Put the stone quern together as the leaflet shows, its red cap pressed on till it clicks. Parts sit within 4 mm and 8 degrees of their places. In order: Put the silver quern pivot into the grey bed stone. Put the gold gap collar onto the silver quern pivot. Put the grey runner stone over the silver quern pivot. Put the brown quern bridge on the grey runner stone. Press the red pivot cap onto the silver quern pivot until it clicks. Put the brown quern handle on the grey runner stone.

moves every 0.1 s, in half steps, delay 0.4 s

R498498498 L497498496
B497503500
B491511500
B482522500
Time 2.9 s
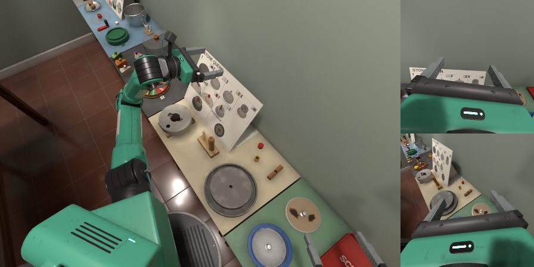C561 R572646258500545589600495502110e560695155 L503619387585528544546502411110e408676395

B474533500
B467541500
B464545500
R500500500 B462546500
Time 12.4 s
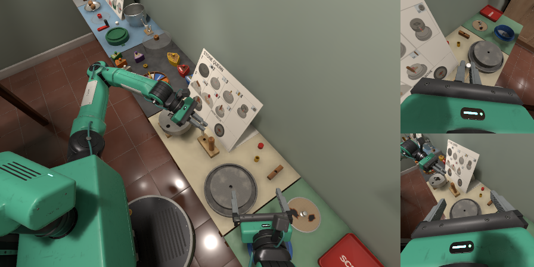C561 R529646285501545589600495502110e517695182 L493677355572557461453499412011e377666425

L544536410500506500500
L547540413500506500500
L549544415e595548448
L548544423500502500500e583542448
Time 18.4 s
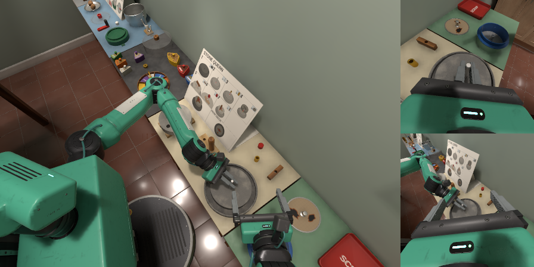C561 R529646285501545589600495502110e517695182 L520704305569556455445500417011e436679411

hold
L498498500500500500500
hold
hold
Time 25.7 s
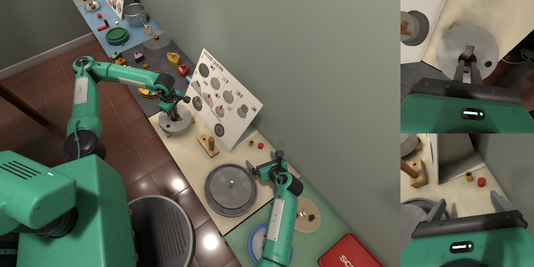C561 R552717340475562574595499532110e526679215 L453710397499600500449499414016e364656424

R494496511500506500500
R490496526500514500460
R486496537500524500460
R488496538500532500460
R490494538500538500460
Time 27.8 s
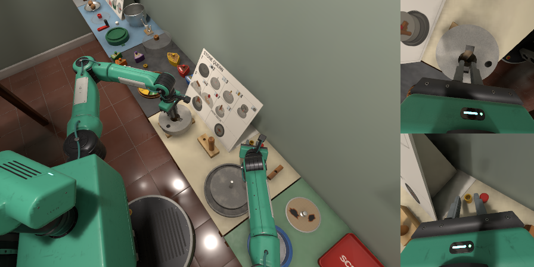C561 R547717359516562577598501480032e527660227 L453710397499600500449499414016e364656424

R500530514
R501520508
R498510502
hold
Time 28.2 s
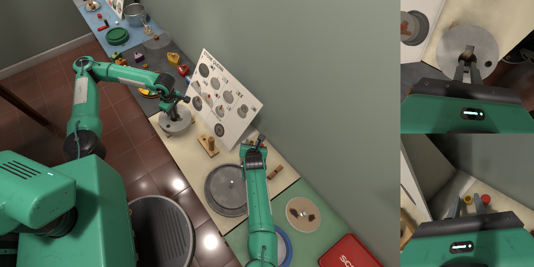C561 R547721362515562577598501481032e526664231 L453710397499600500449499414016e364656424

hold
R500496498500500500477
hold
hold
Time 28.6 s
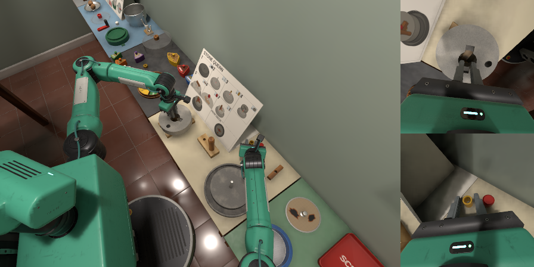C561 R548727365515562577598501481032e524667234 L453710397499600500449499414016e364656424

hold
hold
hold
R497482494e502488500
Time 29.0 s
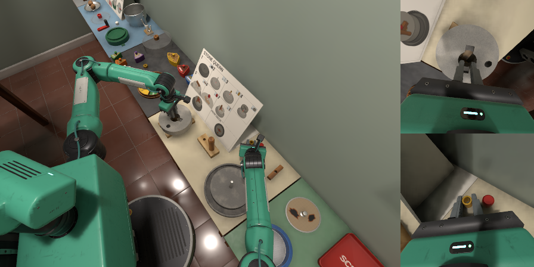C561 R548726365515562577598501480021e524667234 L453710397499600500449499414016e364656424

R494466491e505474493
R485446480 Le502500502
R472434466
R463426447
R453432433
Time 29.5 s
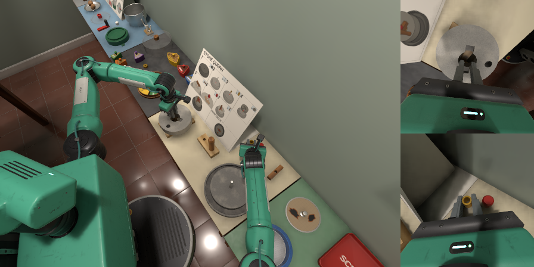C561 R548724365515561577598501480021e525666234 L453710397499600500449499414016e364656424

R450436427
R449440423
R450444419
R452446417
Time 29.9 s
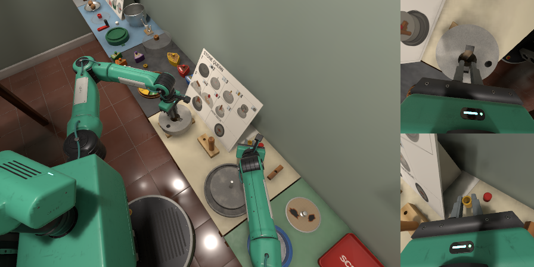C561 R542711356515561577598500480021e527656225 L453710397499600500449499414016e364656424

R453450412e491468422
R455454412e488468415
R461464413e485478419
R469476420e483488424
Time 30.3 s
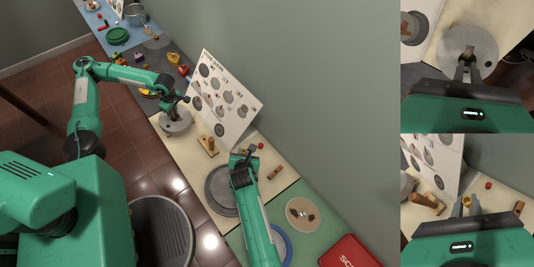C561 R532698340515561578598500480021e528649208 L453710397499600500449499414016e364656424

R478494441e487498445
R486504462e491502469
R491506479
R494504489
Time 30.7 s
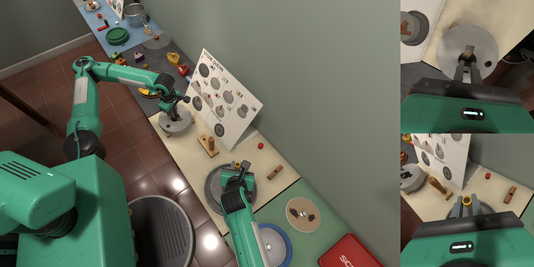C561 R523689320515561578598500481021e525643186 L453710397499600500449499414016e364656424

hold
hold
hold
hold
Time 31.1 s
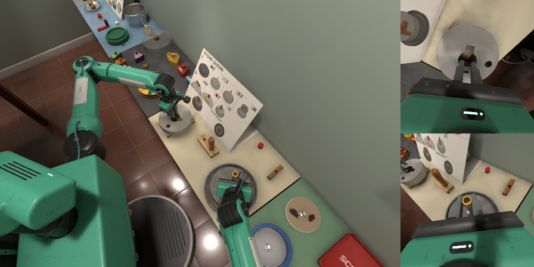C561 R521690314515561577598500481021e524643181 L453710397499600500449499414016e364656424

hold
R494502489
R491508481
R489510482502500498500
R491508483
R492506489
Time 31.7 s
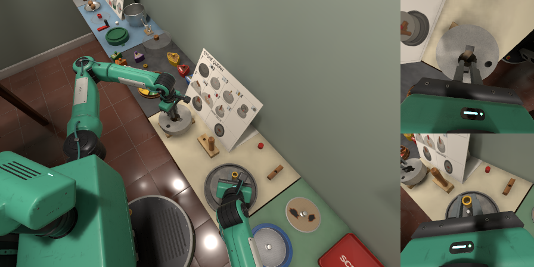C561 R520691314515562577598500481021e524644180 L453710397499600500449499414016e364656424

R495504493
R497506496
R499510496
R500516498
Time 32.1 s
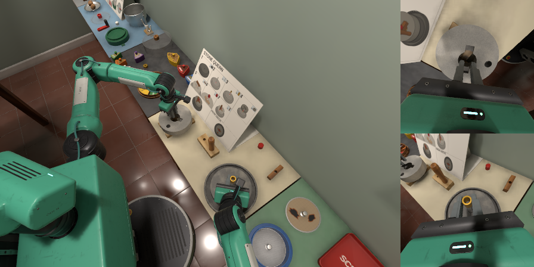C561 R519693311516561578598500481021e523646177 L453710397499600500449499414016e364656424

R498524498
R497536496e502526502
R499544496e502532500
R499548496e503534504
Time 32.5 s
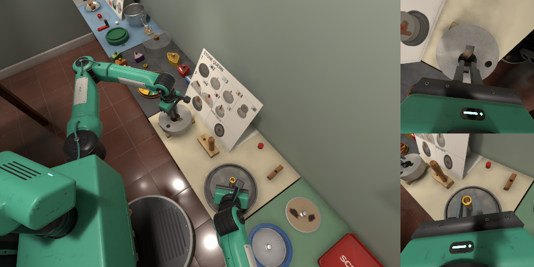C561 R518695310515561578598500481021e523648177 L453710397499600500449499414016e364656424

R498548498e501536504 Le504500499
R498538498e501530504
R498530498e500524502
R498518498e500518500
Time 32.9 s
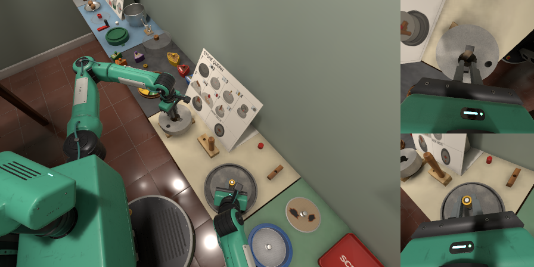C561 R518703310515561578598500481021e524653177 L453710397499600500449499414016e364656424

R498512498e501508504
hold
hold
hold
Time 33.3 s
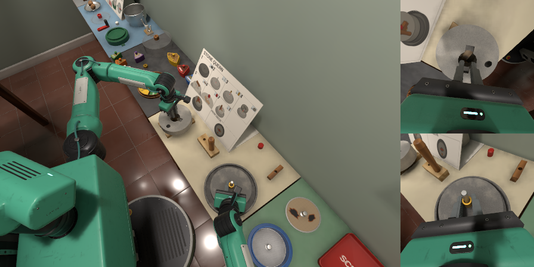C561 R518712310515561578598500481021e524660178 L453710397499600500449499414016e364656424

hold
hold
R499500496
hold
hold
R500500498500500500510
R500500498500500500509
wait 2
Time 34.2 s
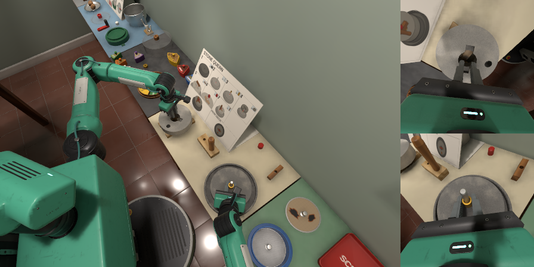C561 R518713310516561578598500481021e524661178 L453710397499600500449499414016e364656424

R497494492500500500503
R495486483
R493476473
R492468463
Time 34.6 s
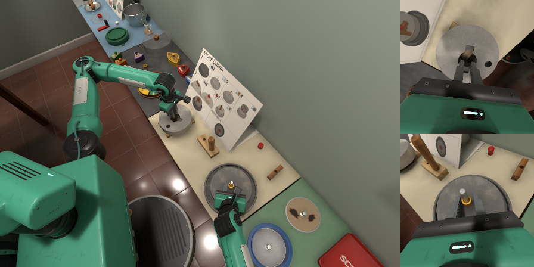C561 R519713310515561578598500481030e524661178 L453710397499600500449499414016e364656424

R492466449
R493464434e471466434 Le505500503
R495462420e459460422
R497462409e446458407
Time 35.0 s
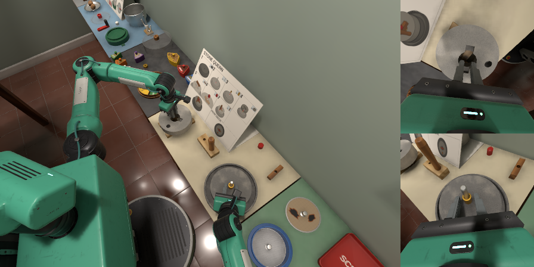C561 R518710306516561578598500481033e523659174 L453710397499600500449499414016e364656424

R497464409e439470413
R498470415e437474415
R497480434
R499488456
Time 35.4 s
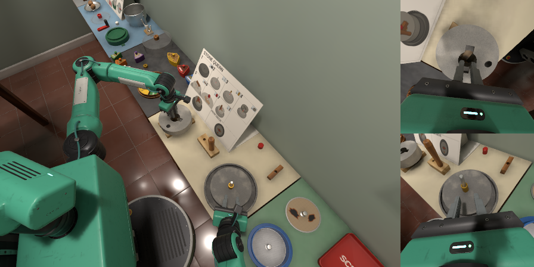C561 R517702291516561578598499481033e516652160 L453710397499600500449499414016e364656424

R500496474
R500496486
R499498492
hold
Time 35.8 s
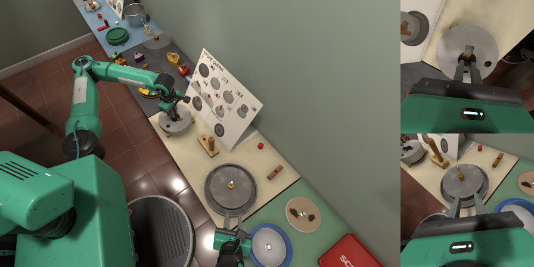C561 R517696275516561578598499481033e504647143 L453710397499600500449500414016e364655424

hold
hold
L498508498
L498520498
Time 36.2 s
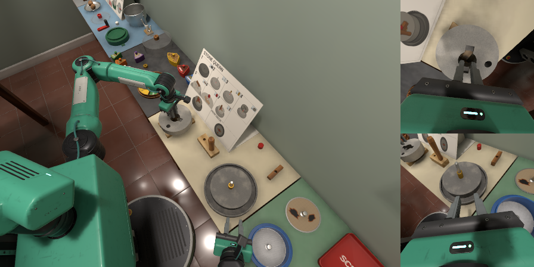C561 R517696273516561578598499481033e500647139 L453710397499600500449499414016e364655424

L498530498
L500534498
L500534498
L500528500502500498500
L498522498
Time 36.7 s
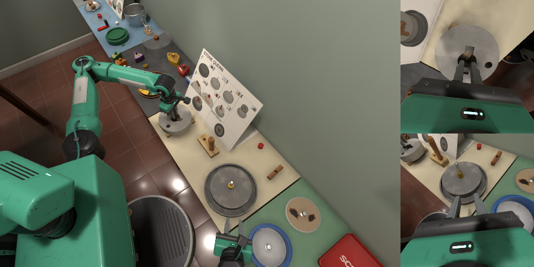C561 R517696273516561578598499481033e500647139 L453712397499600500449499414016e364655424

L498516498
L498508498
L498500500500500500534
hold
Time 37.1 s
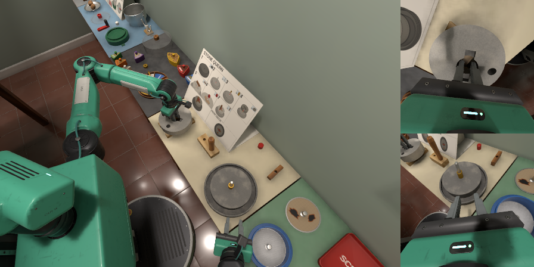C561 R517696273516561578598499481033e500647139 L453720397500600500449500414016e364656424

L500494498
hold
hold
hold
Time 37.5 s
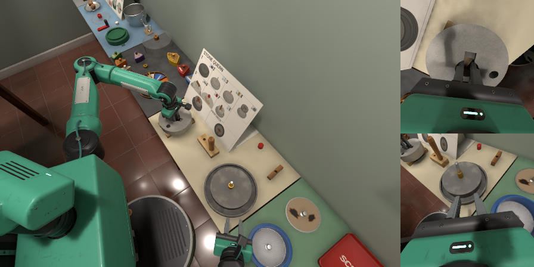C561 R517696273516561578598499481033e500647139 L453722397500600500449500414022e364656424

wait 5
L500484498
L500474498
L501458496
L501444492
L506438485
L511434480500502500500
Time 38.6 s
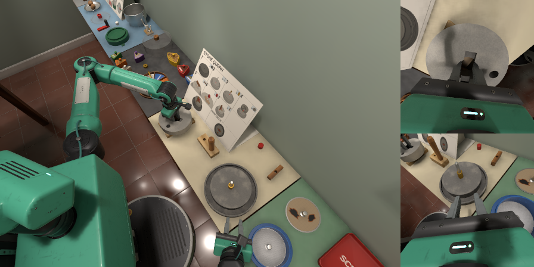C561 R517696273516561578598499481033e500647139 L453722397500600500449500414028e364656424

L521430468500504500500
L529426457500506498500
L539424441500508498500
L545424430502508500500
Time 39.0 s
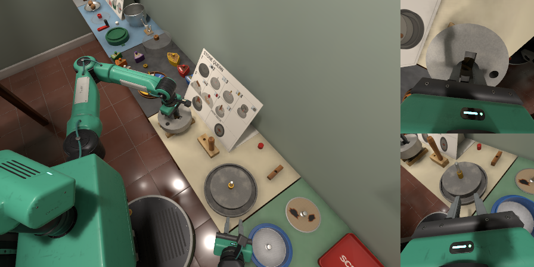C561 R517696273516561578598499481033e500647139 L454715396500600500449500414028e365656424

Re503500504 L552428423502510500500e608478505
L555430416500512498500e613470498
L557436414500514498500e618474491
L556442412500516500500e625476482
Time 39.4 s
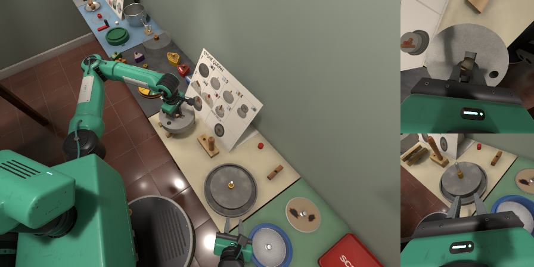C561 R517696273516561578598499481033e500647139 L461700386500600500445499417028e381656426

L560448411500518498500e621470474
L560452409500518498500
L560458407500518498500
L560464407502516498500
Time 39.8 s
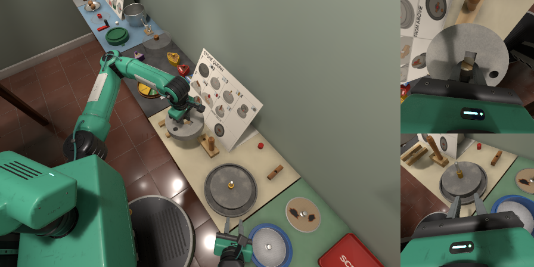C561 R517696273516561578598499481033e500648139 L472690371499600500439500421028e399652426

L560470407500516498500
L562476407500516500500
L562482407500514500500e598478431
L562490407500512498500
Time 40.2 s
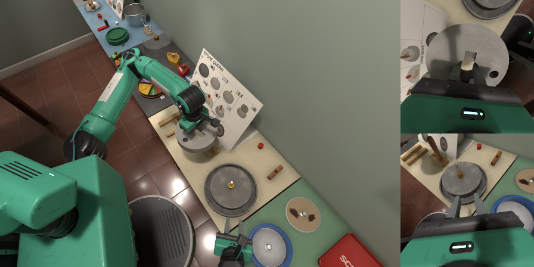C561 R517696273516561578598499481033e500647139 L485683352499600500429499430028e424646420

L560498409500510498500
L559506413500508498500
L550514423500508498500
L541520439
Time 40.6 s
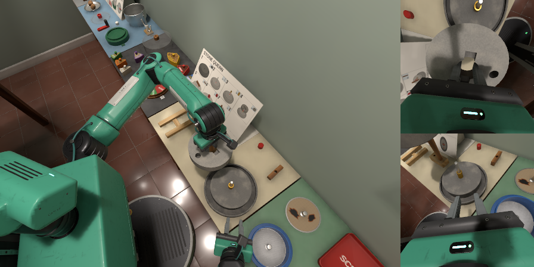C561 R517696273516561578598499481033e500647139 L499681332499600500421499438028e447643407

L526518459500504498500
L517512477
L506504489
L501496496
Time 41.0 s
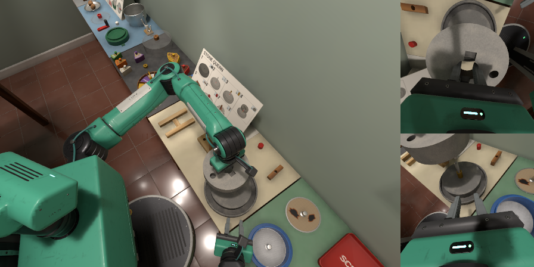C561 R517696272516561578598500481033e500648139 L513686312499600501417500445028e466644389

hold
hold
hold
hold
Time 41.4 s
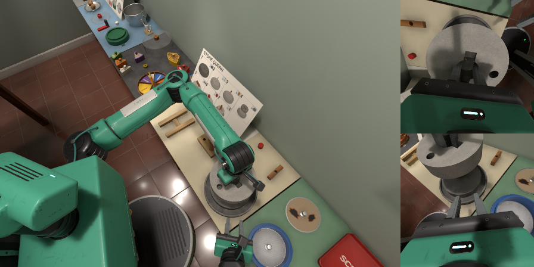C561 R517696272516561578598500481033e500648139 L517691307500600501416500446028e468646386

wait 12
L496494503500502500500
L497506505
L497518505
L497522505
L496526503
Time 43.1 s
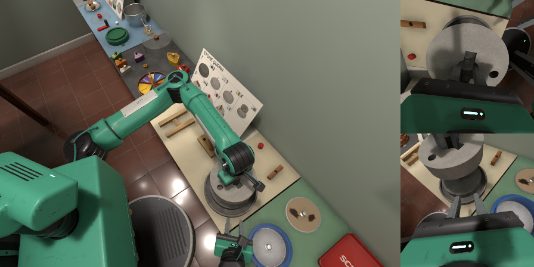C561 R517696272516561578598500481033e500648138 L517691307500600500416500445028e468647386

L496526501
L496526501
L496524501
L496522501
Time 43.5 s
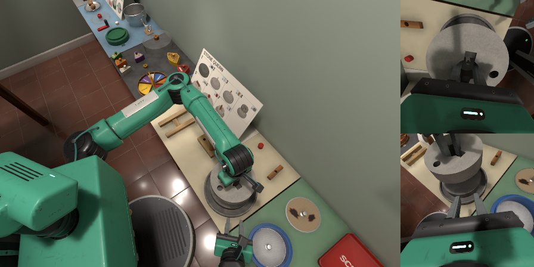C561 R517696272516561578598500481033e500648139 L517697308500600500416500446028e468650386

L496520501
L496512501
L498504502
L496500501
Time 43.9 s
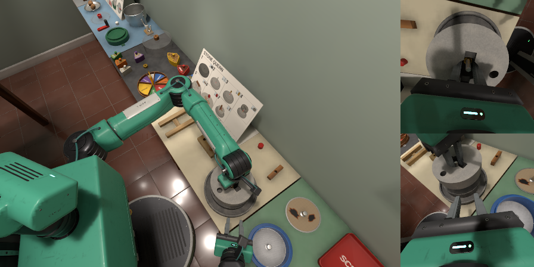C561 R517696272516561578598500481033e500648138 L517706308500600500416500446028e468655387

L496498501500500500503
L496496501
L496500501
hold
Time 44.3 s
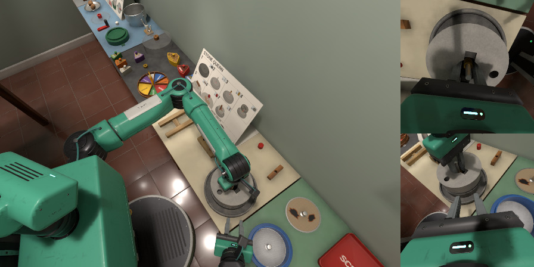C561 R517696272516561578598500481033e500648138 L517713308500600500416500446028e468658387

hold
L496502501500500500496
hold
hold
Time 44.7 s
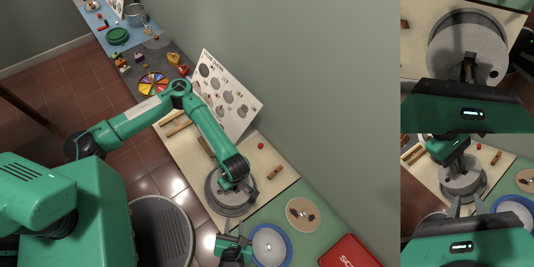C561 R517696272516561578598499481033e500648139 L517713308500600501416500446027e468659387

hold
L498490502
L498476500
L498462500
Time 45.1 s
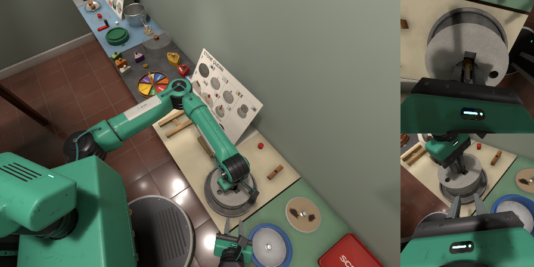C561 R517696272516561578598499481033e500648139 L517714308500600501416500446023e468659387

L496452501
L496446503
L498444502
R503496508500502500500e510492513 L497442509500496498500
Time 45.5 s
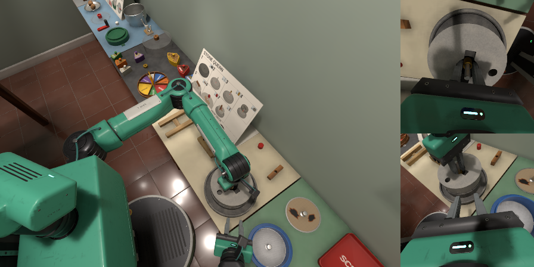C561 R517696272516561578598499481033e500648139 L517711307500600500416500446023e468658387

R515494520500504500500e520488523 L495436517497492492500
R533494539500508500500 L489432534494484487500e468470538
R553496562498514500500 L484436553491478483500e450470555
R567496576498520500513 L482440562491476479500e441476560
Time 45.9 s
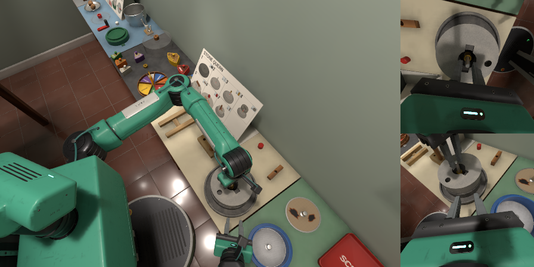C561 R517696272516561578598499481033e500648139 L517700308500600501416500446023e468652387

R574504581496526503500 L482456562491474479500
R576508579496532503500 L485462557491472479500
R575512575498536500500e553520603 L486468553490472477500
R572518571498540500500e548518606 L488472549490474477500
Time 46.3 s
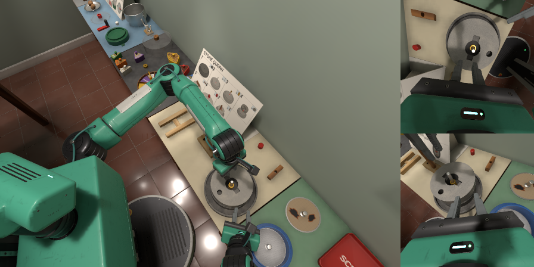C561 R526695282521562576596500473033e507645147 L515686316511599497424506435023e461645394

R570524570496540501500 L487474545489474480500
R572530569496538501500 L489474544488472478500
R572538569496536501500e528532609 L489480544490472477500
R568544566498530500500e521530604 L491478544491472479500
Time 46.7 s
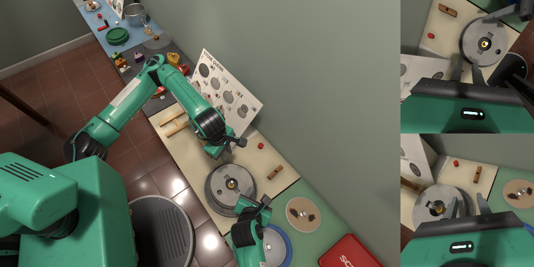C561 R543698299537564568587501451046e520648168 L512679328528596494440512421023e447644406

R561548561498524500500 L489478544491472479500
R550548545500516500500 L487476545490472477500
R531538527500510500500 L487476545490472477500
R516522512500506498500 L488476549490474477500
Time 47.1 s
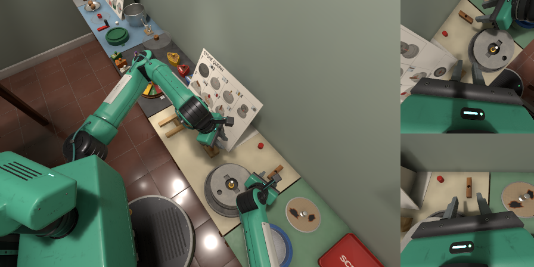C561 R560707316553567553570501428046e528654196 L510673339547588494463514408023e432646416

R507512505 L486476553490472477500
R504504499500502500500 L483474559490472477500
L480472566491472479500
L478470575491474479500
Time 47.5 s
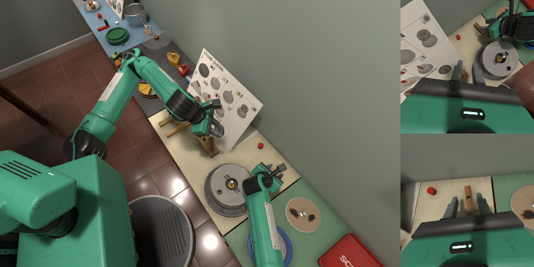C561 R567715324556568547564501423046e528659206 L508669348560580498482512402023e422647420

L476472579493476481500
L479476570495482485500
L483484547496488490500
R500500498 L490490526
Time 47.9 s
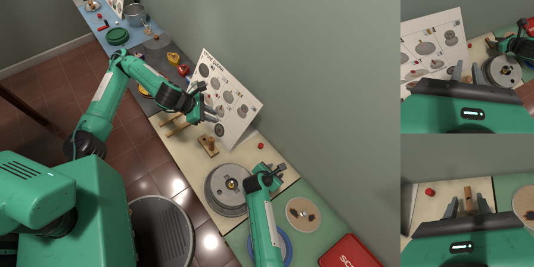C561 R568716324557568547563501422046e528661208 L504664362572569506504505400023e407650425

L496494513500498498500
L497496505500498498500
L498498500
hold
